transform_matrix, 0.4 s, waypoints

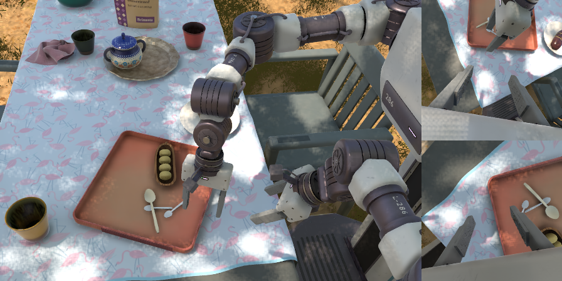R 578 40 86, 10 24 -96, 92 -40 0, 74. L 453 101 175, 46 -34 -82, -59 -81 1, 74. Camera 677 536 883, -14 -66 -73, -99 15 5
right matrix: 0.385 0.917 0.102 0.578 0.885 -0.398 0.242 0.040 0.262 -0.003 -0.965 0.086; gripper: 0.074
left matrix: 0.664 -0.587 0.463 0.453 -0.478 -0.809 -0.341 0.101 0.575 0.005 -0.818 0.175; gripper: 0.074

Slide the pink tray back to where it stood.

right matrix: 0.390 0.915 0.105 0.579 0.884 -0.404 0.235 0.042 0.257 0.001 -0.966 0.062
left matrix: 0.715 -0.502 0.486 0.453 -0.415 -0.865 -0.282 0.172 0.562 0.000 -0.827 0.178
